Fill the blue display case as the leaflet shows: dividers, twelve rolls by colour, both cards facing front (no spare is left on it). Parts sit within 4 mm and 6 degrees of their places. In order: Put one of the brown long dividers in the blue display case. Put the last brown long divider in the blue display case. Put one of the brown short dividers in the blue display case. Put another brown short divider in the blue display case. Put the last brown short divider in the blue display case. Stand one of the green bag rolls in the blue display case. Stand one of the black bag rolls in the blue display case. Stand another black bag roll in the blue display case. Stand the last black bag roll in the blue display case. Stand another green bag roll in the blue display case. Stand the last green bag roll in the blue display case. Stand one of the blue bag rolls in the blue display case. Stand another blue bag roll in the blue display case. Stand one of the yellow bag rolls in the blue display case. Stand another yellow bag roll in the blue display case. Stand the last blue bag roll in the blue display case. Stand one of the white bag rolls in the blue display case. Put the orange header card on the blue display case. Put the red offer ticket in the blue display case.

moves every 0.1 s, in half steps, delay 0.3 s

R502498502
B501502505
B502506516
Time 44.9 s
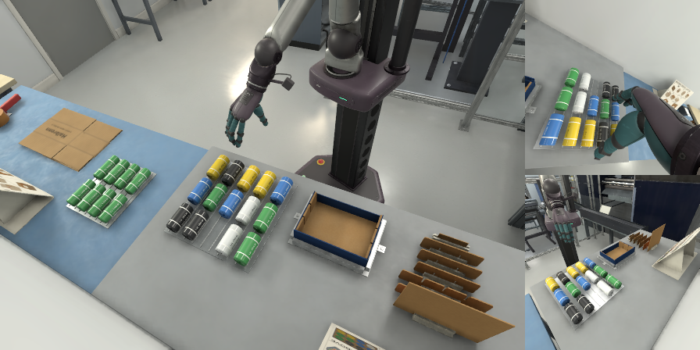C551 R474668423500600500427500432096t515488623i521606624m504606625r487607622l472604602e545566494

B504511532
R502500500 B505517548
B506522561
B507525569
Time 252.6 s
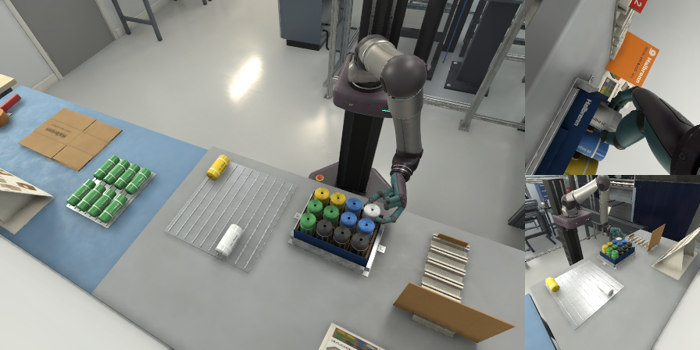C551 R563716375410524464538501407045t516517624i524577625m507577625r490543556l478541551e571617407

R498500502t499499500i499500500m499500500r500498507l501498506
Ri500498500m500498500r500500504l500499504
Rr500500503l500500503
R500494502r500500502l500500502
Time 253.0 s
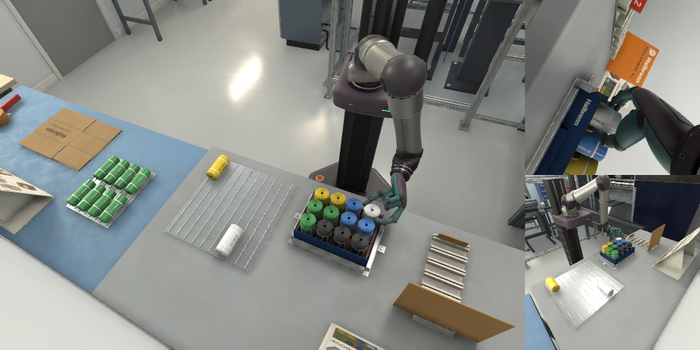C551 R563716375410524464538501407055t515512624i524582625m506582625r490541560l478540554e571617407

R500474502r500500502
R500452500498502498500r500500502e487454522
R506436487498508486500r500500502l501500501e473430537
R510434467498518469500
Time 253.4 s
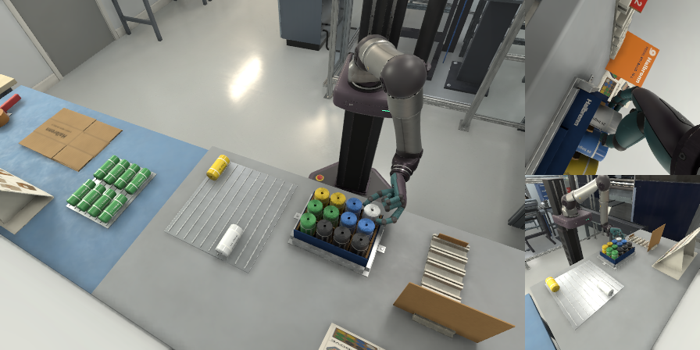C551 R563715375410525464538501407053t515513624i524580625m507580625r490541564l478540558e571616408

R525428431499526449500r500499501
R536420396498534437500l500499501
R546414369495538429500
R549414359496538427500e457466535
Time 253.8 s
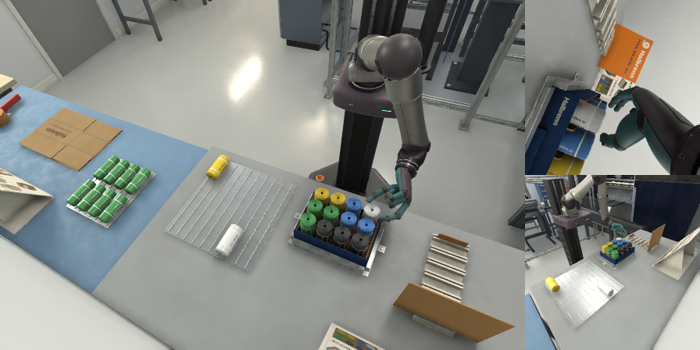C551 R565705370412537471529495405053t515513624i524580625m507580625r490541566l479540559e565604415

R547422355496538425500e460496513
R544428352496540425500e467520492
R540438348496540425500e477544473
R541446346496540427500e490566456
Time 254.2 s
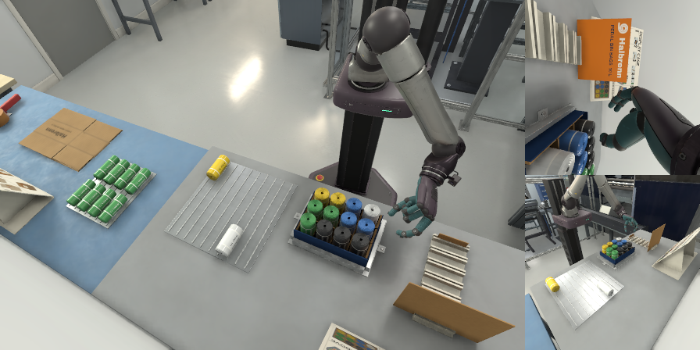C551 R574693348430570489503487401053t515513624i524580625m507580625r490540566l479539560e558596422

R539456346497538431500
R538466350497536433500
R532480367498534439500
R525492390497530447500
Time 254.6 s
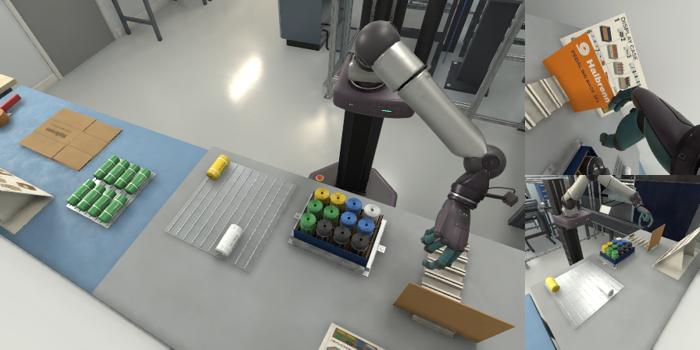C551 R583684322465594500474490404053t515513624i524580625m507580625r490540566l479539560e556606416

R515508429497522463500
R507520465497512477500
R501520490499506490500
hold
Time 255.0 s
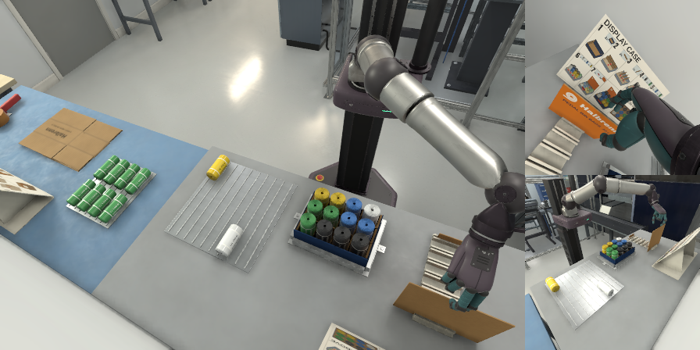C551 R589682301497600503455501411053t515513624i524580625m507580625r490540566l479539560e563622407

hold
hold
hold
R499514504t500506500i500494500m500494500
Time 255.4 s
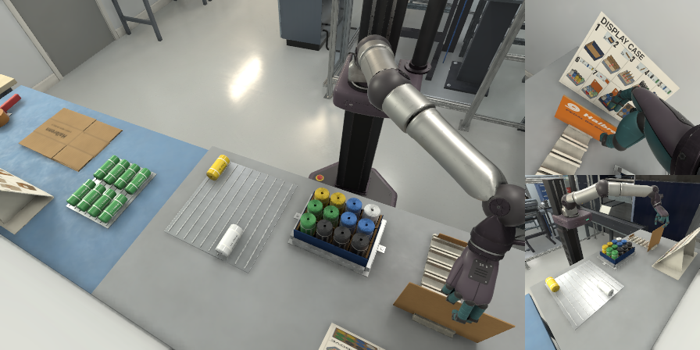C551 R589684299502600503453503412053t515513624i524580625m507580625r490540566l479539560e564625405

R499528504t500512500i500488500m500488500
R499538504t500512500i500488500m500488500
R499536504t500511500i500488500m500488500
R497522504t500509500i500495500m500495500
Rt500503500i500495500m500495500
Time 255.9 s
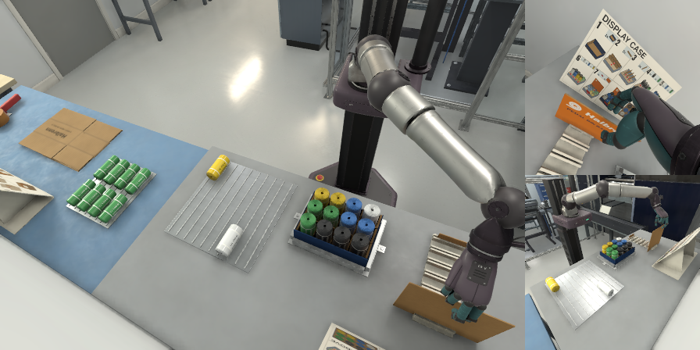C551 R589688299501600503453503412033t515522624i524570625m507570625r490540566l479539560e564626405

R497500504t500503500
Rt500502499i499497499
Rt501512497i499493498m499494498r500500498l500501498
Rt500502500i500498500m500499500r499500500l500501500
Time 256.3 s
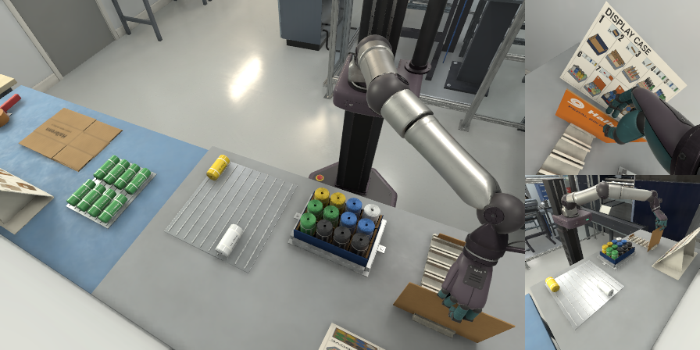C551 R589691299501600503453503412019t515529624i524563626m507563625r490540566l479539560e563627405

Rt500501501i500498501m500496501r500500501
Rt499499502i500498501m500497501r500500501
Rt500502500i500496500m500495500
Rt500505500i500495500m500494500
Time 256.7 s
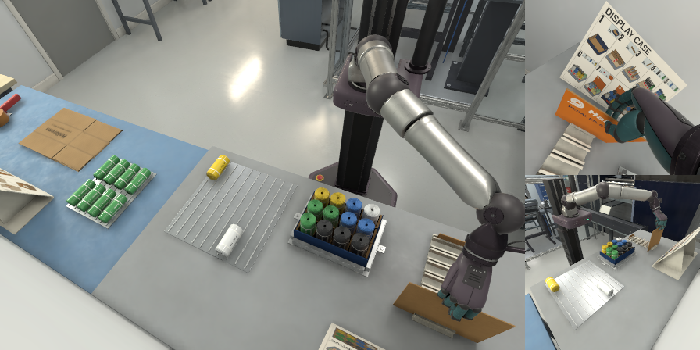C551 R589692299501600503453503412011t515534624i524560625m506560625r490540566l478540559e563627405

Rt500505500i500495500m500495500
Ri500495500m500495500
Rt500502500m500499500
Rt501509496i499496498m499495497r500500499l501500499
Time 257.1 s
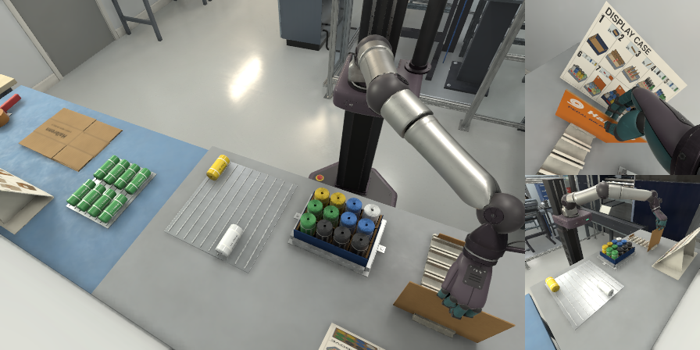C551 R589692299501600503453503412002t515537624i524555626m506554626r490540566l478540560e563627405

Rt502518492i498493496m499492495r500500497l501500497
Rt503523490i497491495m499489494
Rt502521491m499490495r500500497
Rr500500497l500500498
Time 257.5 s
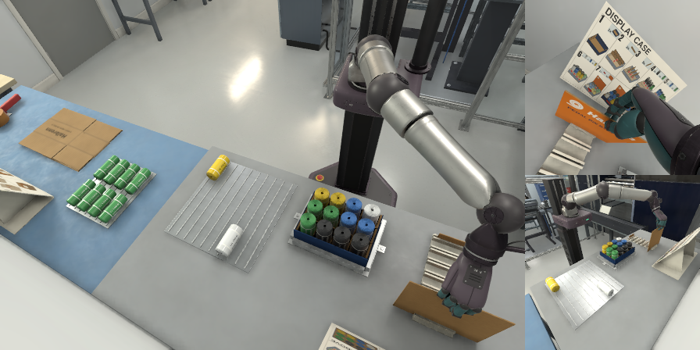C551 R589692299501600503453503412000t515539624i524552625m506552625r490540565l479540559e563627405

Rl500500498
Rr500500497l500500498
Rr500500497l501501498
Rl502498499
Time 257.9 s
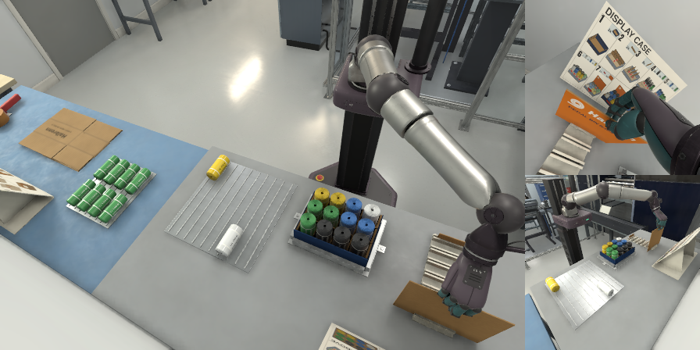C551 R589692299501600503453503412000t515539623i522552625m505552625r490540561l479540555e563627405

hold
hold
hold
hold
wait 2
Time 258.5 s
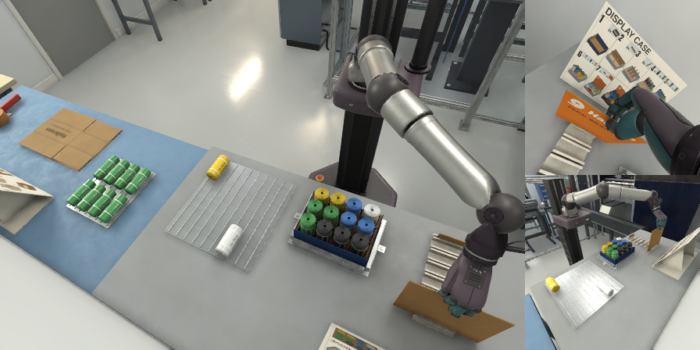C551 R589692299501600503453503412000t514539623i522552625m505552625r490540559l480538554e563627405

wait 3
R500478502
R497460504
R492448511498500500500
R479450521
R456452541498500502500
R432448560498500502500
R409446581497500504500
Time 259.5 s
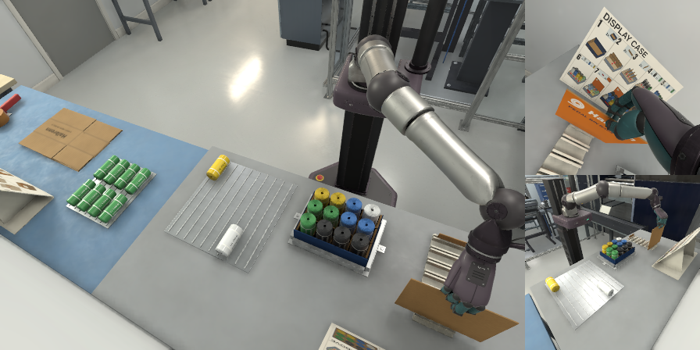C551 R589686300501600503453503412000t515540623i523553625m505552625r490540559l480538554e562623406

R395446593497500504500
R388450598496500503500
R386454600
R384458602497500504500
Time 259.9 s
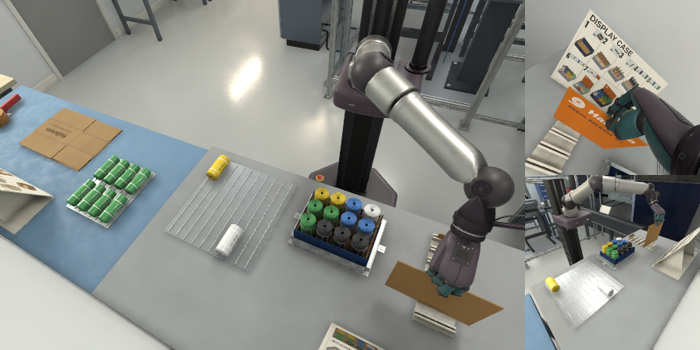C551 R577677310500600501453500412000t515540623i523553625m505552625r490540559l480538554e547610417

R384458602497500504500
R386458602497500504500
R388458602497500504500
R392460599
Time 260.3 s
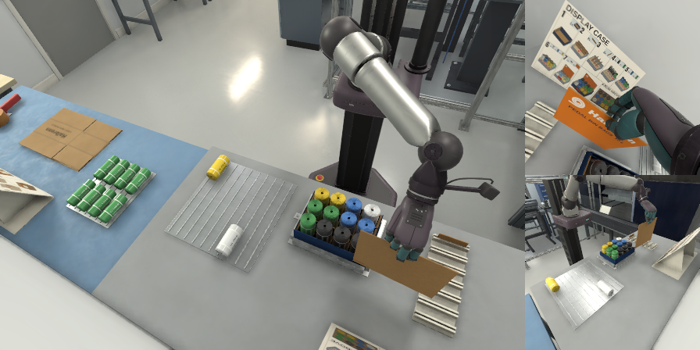C551 R558670326497600498453497412000t515540623i523553625m505552625r490540559l480538554e532597435

R403462594498500502500
R419470578498500502500
R437480562
R461496539500500502500
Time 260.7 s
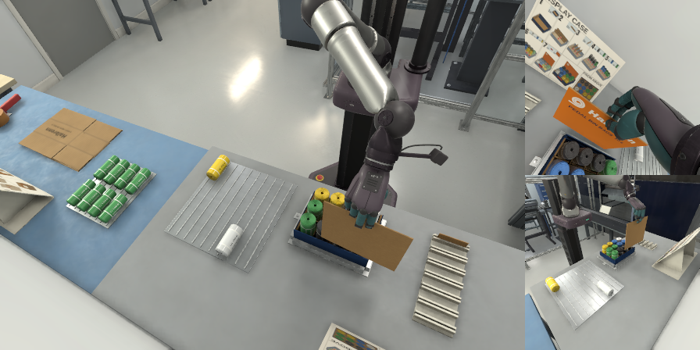C551 R539663343495600496453494412000t515540623i523553625m505552625r490540559l480538554e525588455

R479508523
R492512511
hold
hold
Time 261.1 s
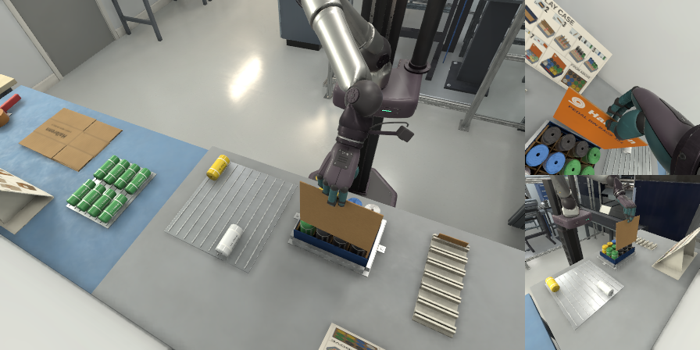C551 R528660353494600495453493412000t515540623i523553625m505552625r490540559l480538554e524585464

hold
hold
R502510500500494502500
R502524498500488502500
R502540498500488502500
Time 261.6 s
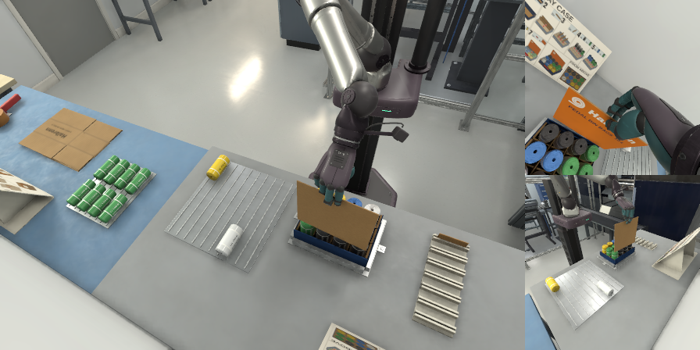C551 R528662353494600495453493412000t515540623i523553625m505552625r490540559l480538554e523585465

R502548500
R502550502
R502548502500498500500
R500538498
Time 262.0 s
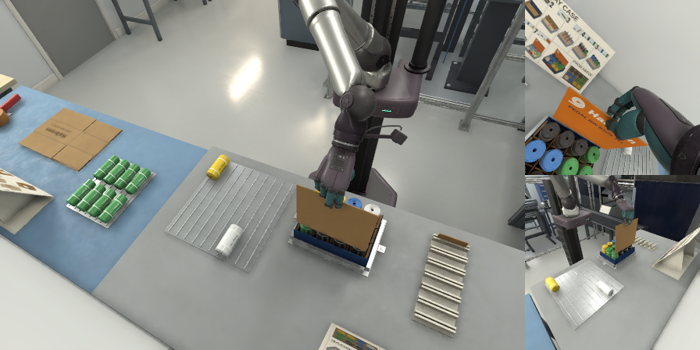C551 R528666353494600495458493410000t515540623i523553625m505552625r490540559l480538554e521587463

R497526496
R498518498
R500514500
R504512501
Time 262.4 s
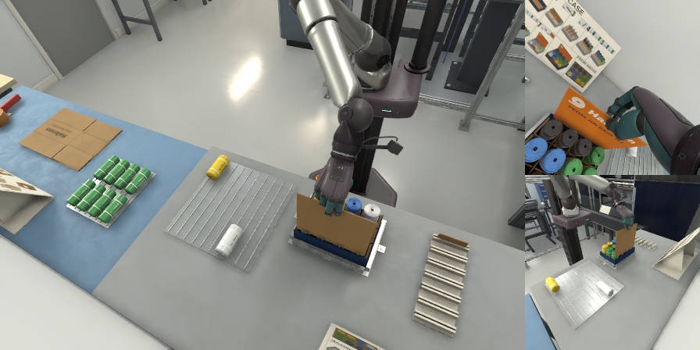C551 R528674353494600495459493409000t515540623i523553625m505552625r490540559l480538554e520589460

R506508499
R506510499
R504512501
R502510502
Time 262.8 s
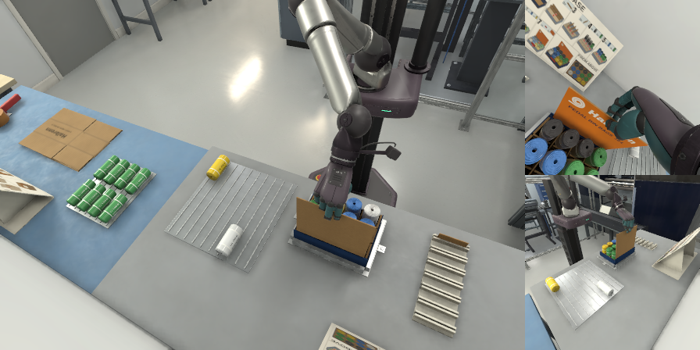C551 R528677352494600495459493409000t515540623i523553625m505552625r490540559l480538554e520590459

hold
hold
R502500502
hold
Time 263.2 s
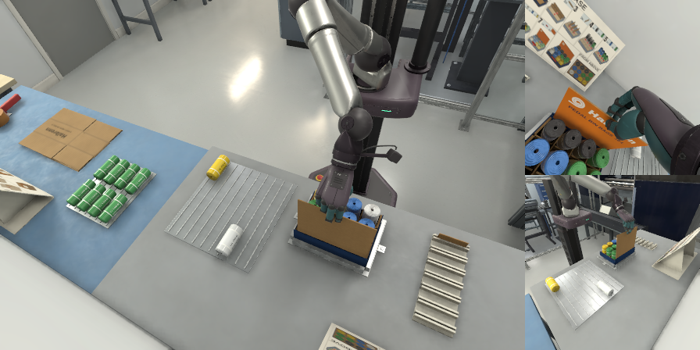C551 R529679352494600495459493409000t515540623i523553625m505552625r490540559l480538554e520591458

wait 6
R497506506498500498500
R495514507497500496500
R492526511
R493532509497500496500
R495540507
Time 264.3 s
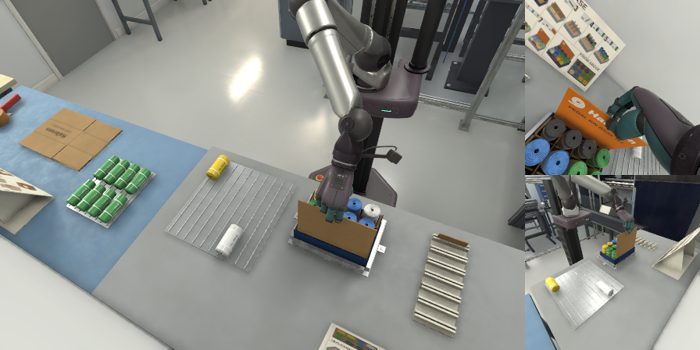C551 R529679352494600495459493409000t515540623i523553625m505552625r490540559l480538554e519591458

R497544506
R499540504
R500530502
R500518502
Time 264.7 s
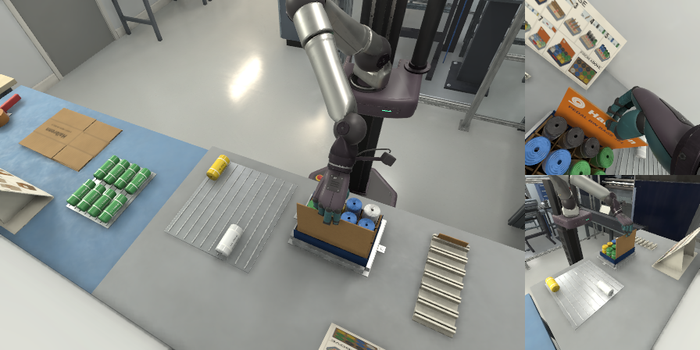C551 R528685353496600493459492409000t515540623i523553625m505552625r490540559l480538554e518593457

hold
hold
hold
Rt501510496i499495498m500495497l499500500
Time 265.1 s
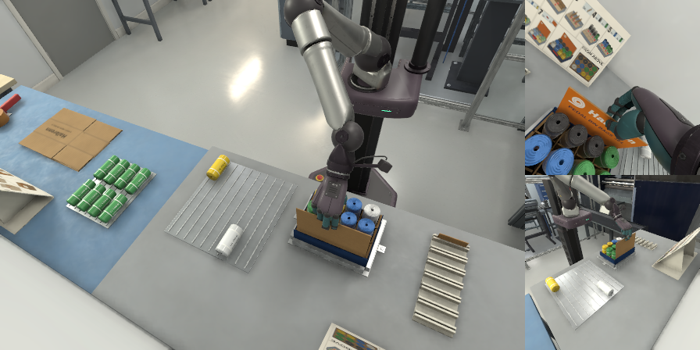C551 R527691353497600493459492409000t515540623i523553625m505552625r490540559l480538554e517595456

Rt499500500i500499500m500499500l500500501
Rt500498500i500502500m500502500l501500500
Rt500496500i500504500m500504500l501500500
Rt500494500i500508500m500510500r500500502l500500501
Rt501493500i501508500m501509500l500500503
Rt501496500i501505500r500501505
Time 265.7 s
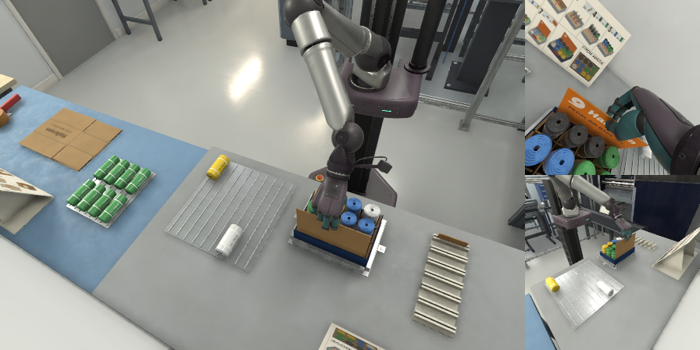C551 R527691353496600493459492409001t514537624i523554625m505553625r490540559l480538554e517595456

Rm501502500
R502488502t500500501r500501503l500500501
R502468502500498502500r500500502l500500501
R516452502497488504500r499500502
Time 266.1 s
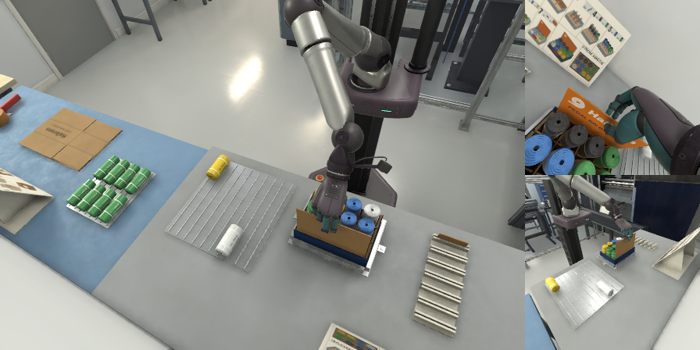C551 R527691353496600493459492409016t515531624i523562625m506562625r491540562l479538557e517595456

R542450506497472508500l500501501
R582464507496454512500e510484515
R620484510496442516500r500500501l500501501e510490499
R646508509496434518500e511500479
